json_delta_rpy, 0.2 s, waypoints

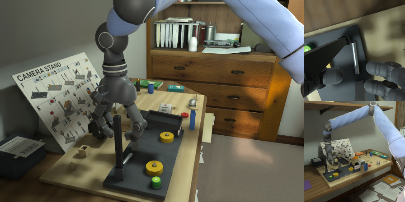R 688 -492 131, -2 3 -100, 38 -93 -4, 32, tips 0 -28 159, 15 27 160, -15 27 160. Base. Camera 913 -4 461, -51 -77 -39, -83 56 0

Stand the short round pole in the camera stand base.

{"arm": {"position": {"x": -0.5, "y": 0.0, "z": -15.9}, "rotation": {"roll": -0.1, "pitch": -0.2, "yaw": 0.0}, "grip": 0.19, "thumb": {"thumb_x": 0.0, "thumb_y": 3.0, "thumb_z": -2.0}, "index": {"index_x": 0.0, "index_y": -3.0, "index_z": -1.5}, "middle": {"middle_x": 0.0, "middle_y": -2.5, "middle_z": -1.5}}, "base": {"forward": 0.0, "left": -0.1, "turn_left": 0.0}}
